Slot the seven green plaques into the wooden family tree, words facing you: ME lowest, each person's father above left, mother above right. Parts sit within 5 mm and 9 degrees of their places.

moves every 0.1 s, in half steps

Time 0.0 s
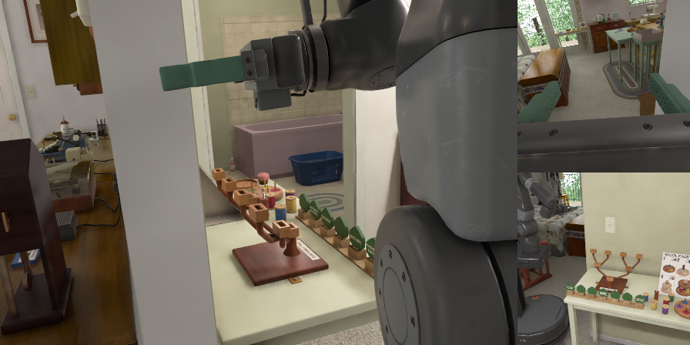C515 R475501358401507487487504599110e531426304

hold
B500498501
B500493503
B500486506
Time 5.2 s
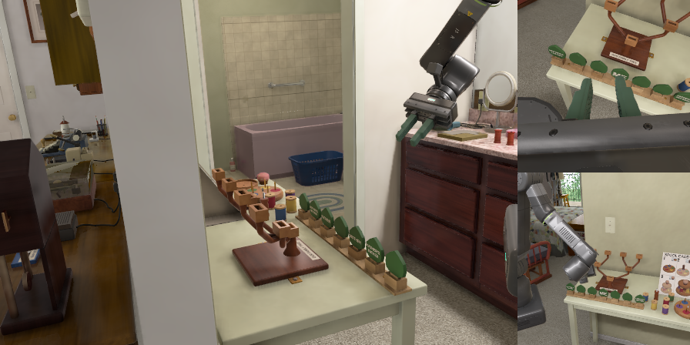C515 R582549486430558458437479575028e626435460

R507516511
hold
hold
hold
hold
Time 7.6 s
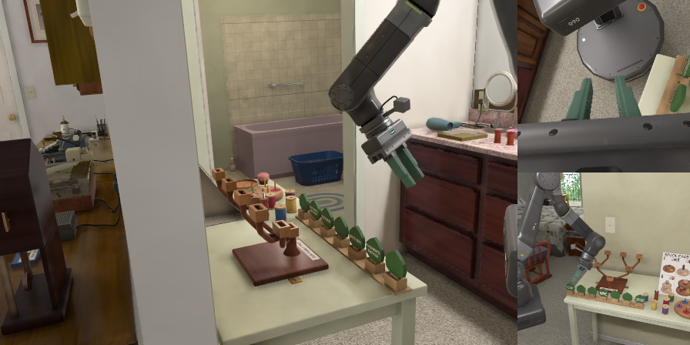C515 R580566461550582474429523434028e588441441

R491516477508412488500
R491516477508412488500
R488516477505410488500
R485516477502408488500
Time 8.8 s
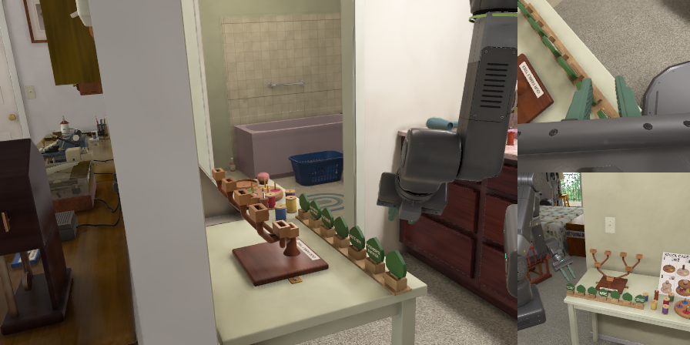C515 R565579441504571570597513482028e577447398

R469526453493416481500
R472526453496426480500
R479520463496448486500
R485512477497468492500
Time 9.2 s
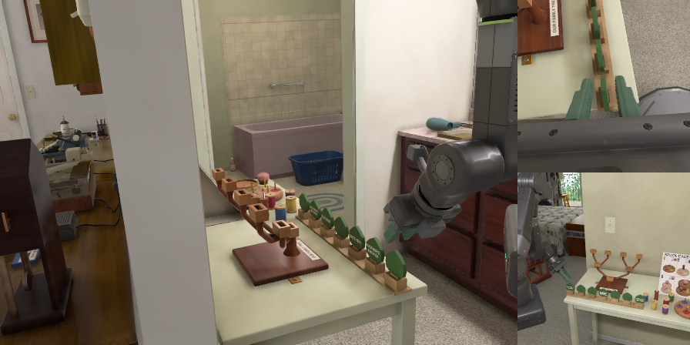C515 R560583432481574565597501526028e574450394

R492504491498486496500
hold
R500500500499500502500
hold
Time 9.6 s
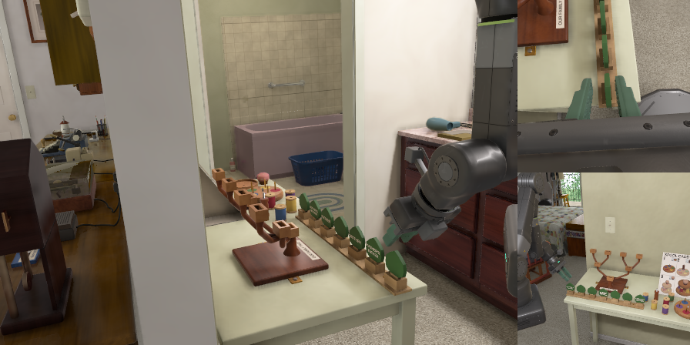C515 R559584431478575563595500533028e574450395

hold
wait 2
R502498504
hold
R502498504
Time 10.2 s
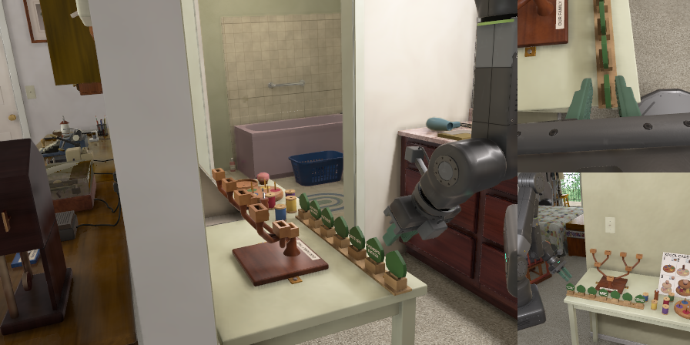C515 R559584431478575563595500532028e574450395

hold
hold
R502500501
R502506501
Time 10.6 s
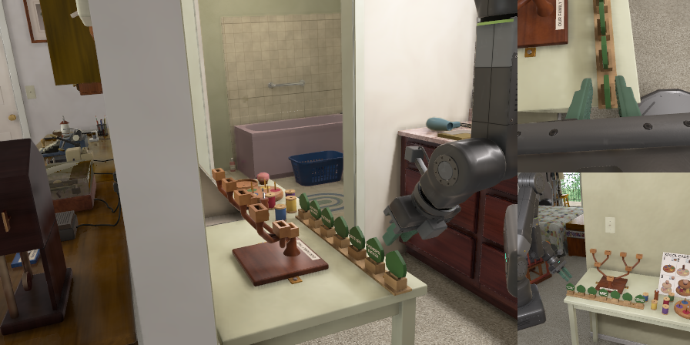C515 R559584431478575563595500532028e574450396

R503516503
R505530504
R505546504500502500500
R503548503
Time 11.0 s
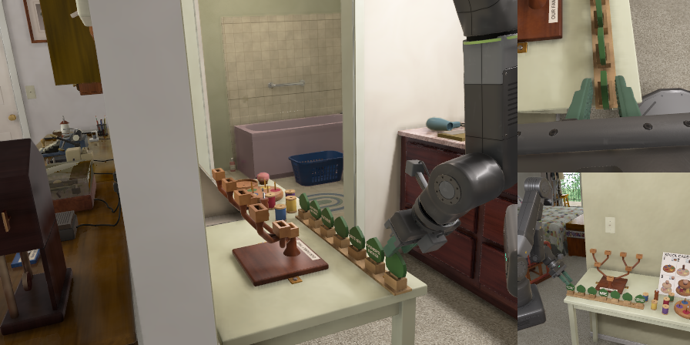C515 R559590432479575563595500532028e566456395

R502538501
R504522501498500499473
hold
R502500501
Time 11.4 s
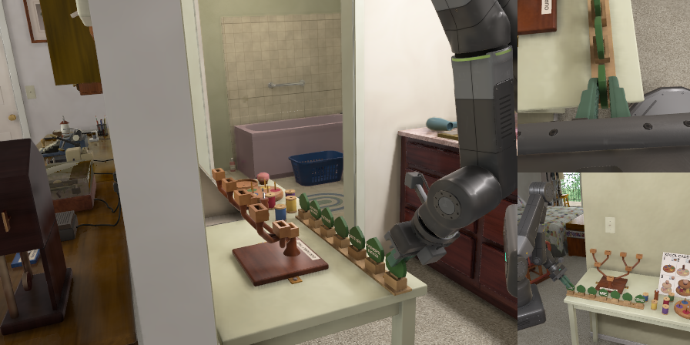C515 R560596432479575563595500532008e560462395

hold
hold
hold
R502490501
R502476501
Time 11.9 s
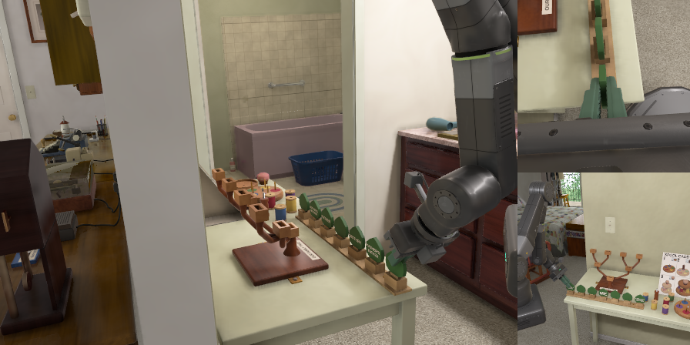C515 R560595432480575563595500532007e561461395

R492458506
R473442516
R449432532
R424426549502500501500
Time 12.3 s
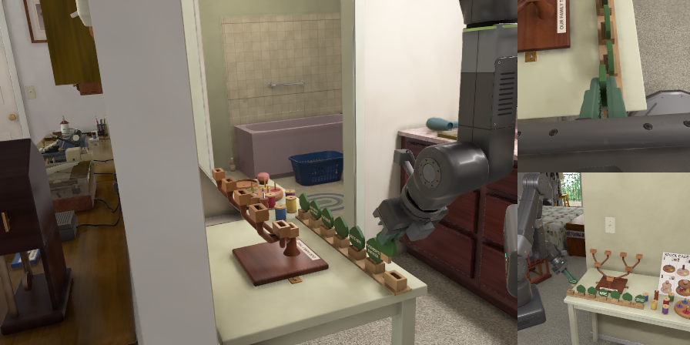C515 R553584436480576562595500532007e572450401

R410426557
R404430560
R401434560
R397438562
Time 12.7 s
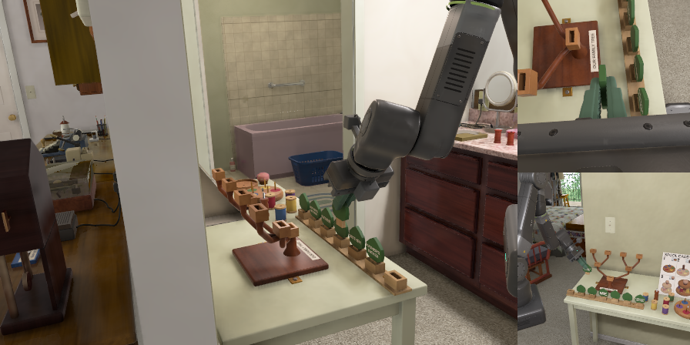C515 R533569448480576562595500531007e581442412

R397440562
R396442564
R396444564
R396446564
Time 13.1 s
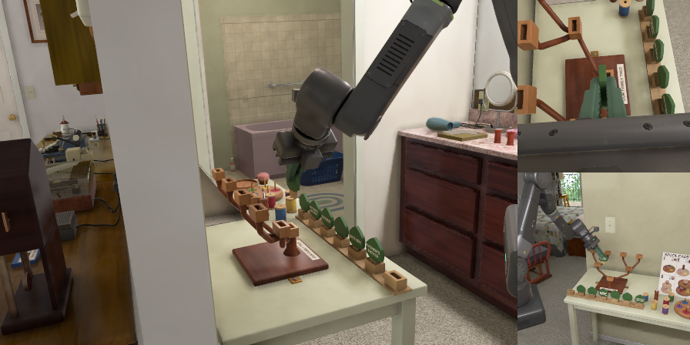C515 R511557461480575562595500531007e580442418

R397450562
R404458560
R423470547
R447482531
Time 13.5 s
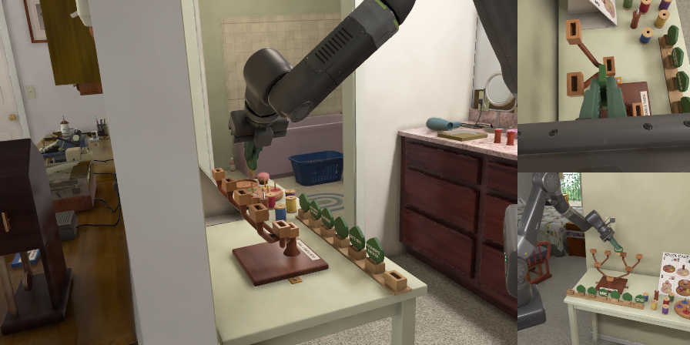C515 R492548473480575562595500531007e573448423

R472490518
hold
hold
hold
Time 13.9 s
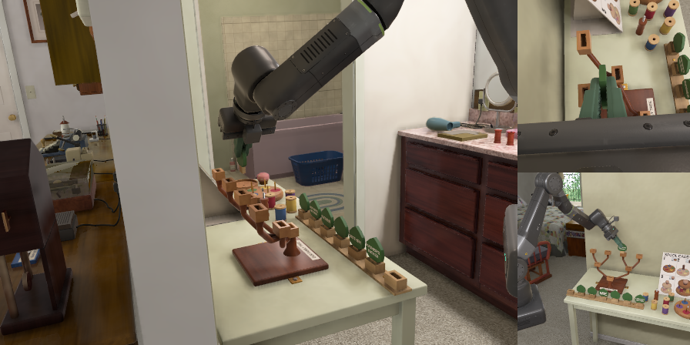C515 R487547476479575563595500532007e571449424

hold
hold
hold
R504498498
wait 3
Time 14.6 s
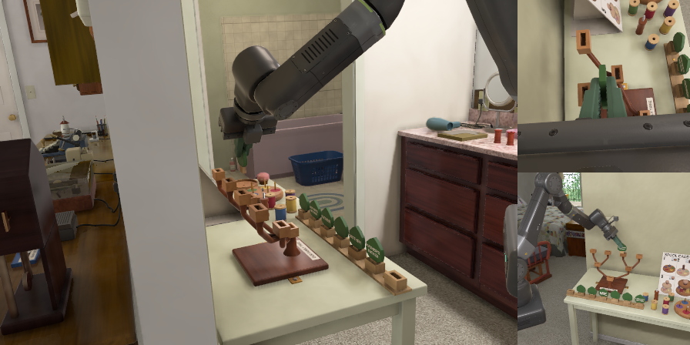C515 R487547476479575563595500532007e571449424

R490500497
R477502493499498502500
R469504490
R469504490
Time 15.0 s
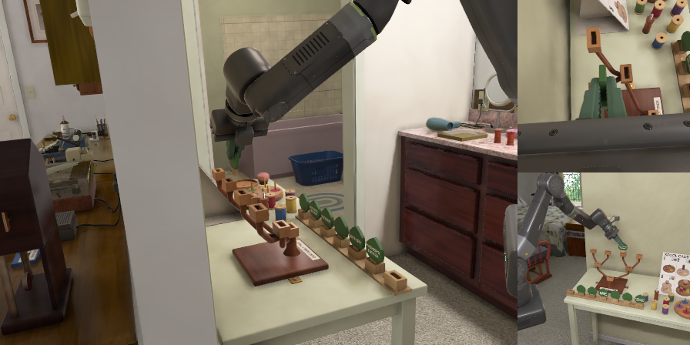C515 R481547474478575562595500532007e568451423

R478506492
R488508495
R496508499
R500510500
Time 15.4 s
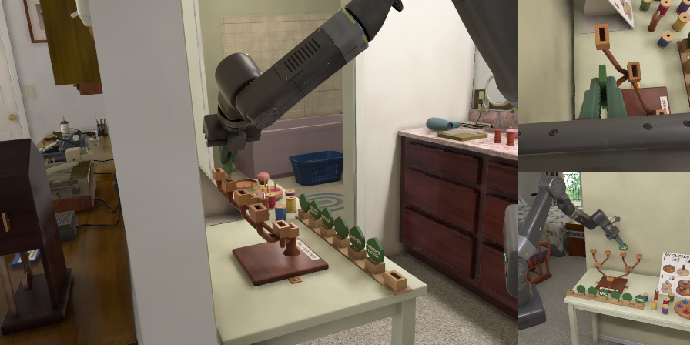C515 R478550473478575562595500532007e565454423

R502512501
R503514500
R502516501
R502514501
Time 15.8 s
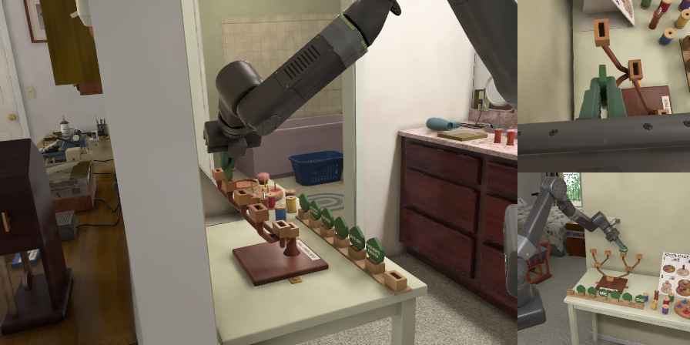C515 R479553473478575562595500532007e564455423

R503508500
hold
hold
R502498501500500500500
hold
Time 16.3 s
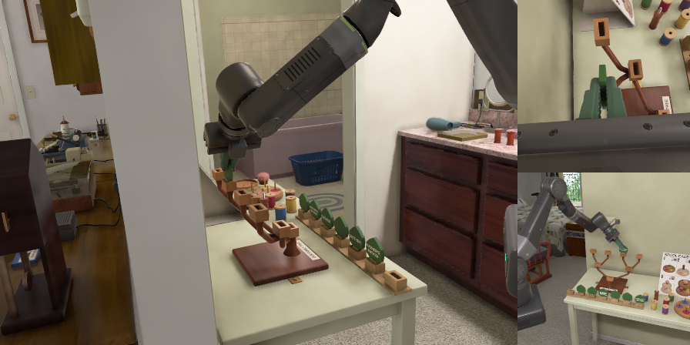C515 R479553473478575563595500532007e563455423

hold
hold
R503498500500500500520
hold
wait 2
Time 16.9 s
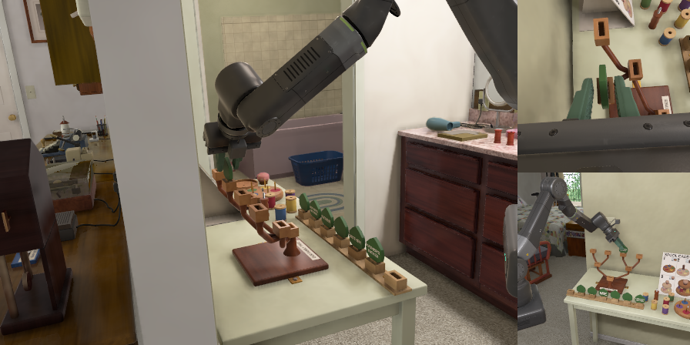C515 R479553473479575563595500532027e563455423

hold
hold
R502494501
R502482501
R505464504
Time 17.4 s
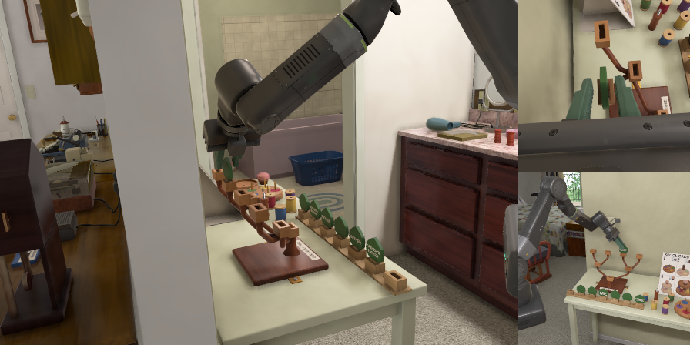C515 R478551473479575563595500532027e564455423

R512444510
R523444525
R542470549
R558506571
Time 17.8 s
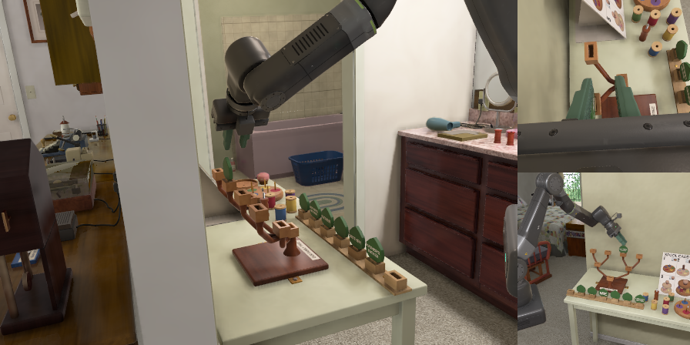C515 R485543481479575563595500532027e570449425

R569538582502500501500
R574562586
R574574586504500501500
R571580584
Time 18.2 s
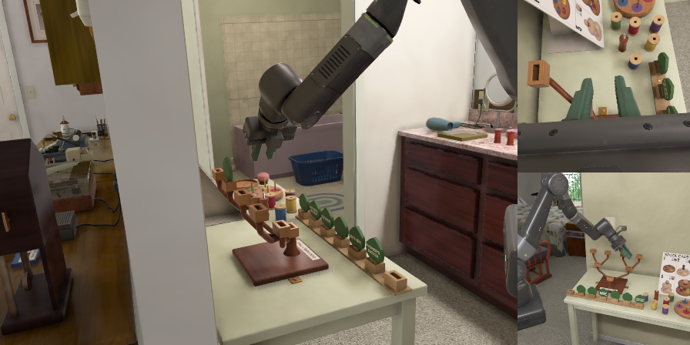C515 R498554497478574564595500532027e573449436

R568582581
R568582581502500501500
R569584580504500501500
R566582577
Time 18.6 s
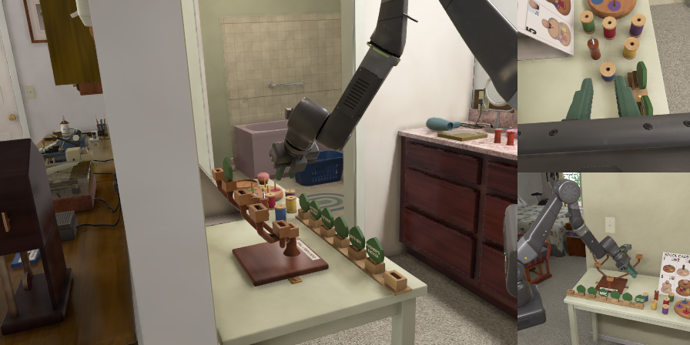C515 R514575517478572566595500532027e571456453

R561576573
R553560564
R540538545
R523516525502500501500
